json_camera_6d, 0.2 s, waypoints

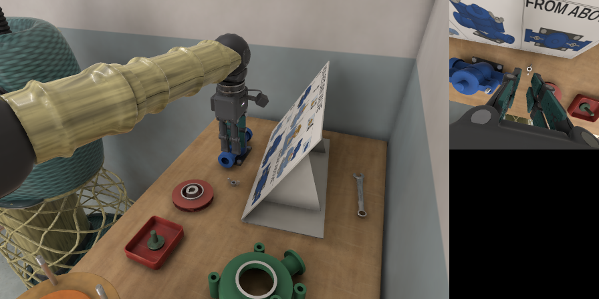R 23 -16 783, 5 81 58, -42 55 -73, 22. Camera 569, -4 -82 -58
{"arm": {"position": [0.023, -0.016, 0.783], "rotation": [0.908, 0.206, -0.365, -0.416, 0.548, -0.726], "gripper": 0.022}}

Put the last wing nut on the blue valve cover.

{"arm": {"position": [0.023, 0.029, 0.797], "rotation": [0.908, 0.208, -0.363, -0.416, 0.543, -0.730], "gripper": 0.029}}
